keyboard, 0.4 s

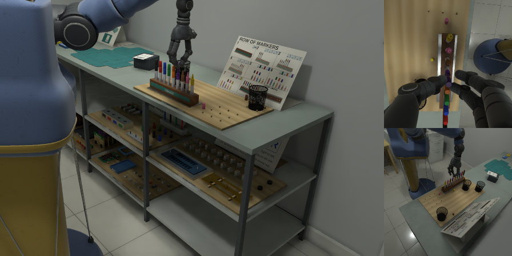R -37 471 1695, -5 100 -3, -74 -6 -67, 10, tips 0 -13 177, 15 24 178, -15 14 178. Base. Camera 1462, 2 43 90, 100 -4 0

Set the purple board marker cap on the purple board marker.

> f17 s1 x10
